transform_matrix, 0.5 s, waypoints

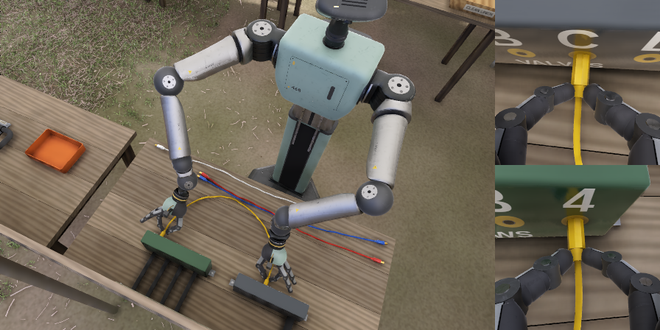R 691 -283 895, 69 -6 -72, 9 -98 17, 6, tips 0 -13 143, 23 92 137, 0 10 146, -23 90 139. L 648 155 897, 58 19 -79, 11 -98 -16, 5, tips 0 14 144, 23 -91 138, 0 -9 145, -23 -94 137. Base. Camera 941 143 2148, -46 -20 -86, -49 87 6
right matrix: 0.720 0.093 0.688 0.691 0.181 -0.982 -0.057 -0.283 0.670 0.166 -0.723 0.895; gripper: 0.006; thumb: 0.000 -0.013 0.143; index: 0.023 0.092 0.137; middle: 0.000 0.010 0.146; ring: -0.023 0.090 0.139
left matrix: 0.808 0.114 0.579 0.648 0.000 -0.981 0.193 0.155 0.590 -0.156 -0.793 0.897; gripper: 0.005; thumb: 0.000 0.014 0.144; index: 0.023 -0.091 0.138; middle: 0.000 -0.009 0.145; ring: -0.023 -0.094 0.137
base: 0.000 0.000 0.000

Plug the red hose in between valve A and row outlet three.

right matrix: 0.757 -0.113 0.643 0.667 0.011 -0.983 -0.185 -0.283 0.653 0.147 -0.743 0.922; gripper: 0.025; thumb: 0.000 -0.023 0.145; index: 0.023 0.102 0.130; middle: 0.000 0.021 0.147; ring: -0.023 0.103 0.129
left matrix: 0.778 0.311 0.546 0.618 0.169 -0.940 0.295 0.169 0.606 -0.137 -0.784 0.929; gripper: 0.026; thumb: 0.000 0.023 0.145; index: 0.023 -0.102 0.130; middle: 0.000 -0.021 0.147; ring: -0.023 -0.103 0.129
